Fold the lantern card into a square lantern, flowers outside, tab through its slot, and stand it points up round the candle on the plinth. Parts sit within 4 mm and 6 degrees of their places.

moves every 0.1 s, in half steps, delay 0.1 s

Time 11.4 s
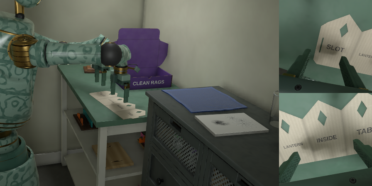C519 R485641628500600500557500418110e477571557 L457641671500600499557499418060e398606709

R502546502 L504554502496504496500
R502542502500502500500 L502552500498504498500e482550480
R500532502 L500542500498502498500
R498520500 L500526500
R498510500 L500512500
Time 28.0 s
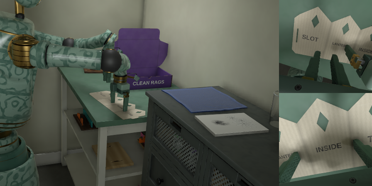C519 R484651628500600501557500418110e477576558 L464631656501600499556498417023e409597699

R454506480498494500500 L428522502494494495500e458536546
R450506476500492500500 L424524501494492495509e454536548
R448504475498492500500 L424524501494492497500e452532544
R450504478498492502500 L424526501492492497509e450532542
R450504478498492502500 L423526503492494497500e447532537
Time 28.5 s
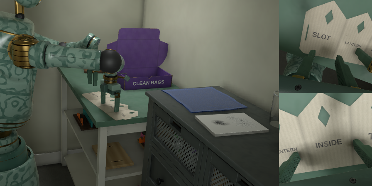C519 R472651623500600501562500421110e477576552 L444637656506600493561491421051e396607711

R452504478498492502500 L423526503494494497508e445532533
R454504478500492500500 L430522502494494497500e445530527
R459504482500494500500 L436520500494494497500
R473504488498496502500 L458514502496496498500
L480508500
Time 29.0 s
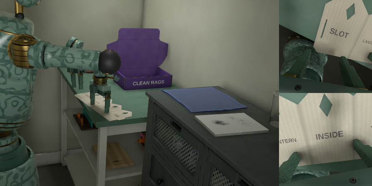C519 R461651618500600500566500425110e477576549 L427643656511599488565484425059e382614717

R496504498 L494502499
L498500500
L498500500500498500500
R498504498 L500500500
hold
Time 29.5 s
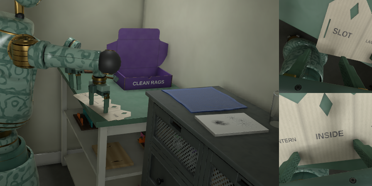C519 R461651618500600500567500425110e477576549 L426643656510599488565484426059e381614718

L500500500500502500500
L502508500500506500500
L506518503500510500500
L510528505500512500500
L508534505500512500500e485534483
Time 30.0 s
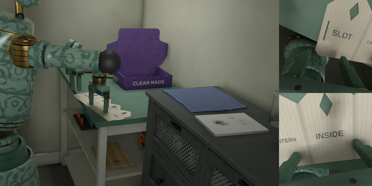C519 R461651618500600500567500425110e477576549 L428647657509599487560484422059e380617716

R498506498 L506530501502508500500
R498508498 L502522498
L500516498
L500510498
hold
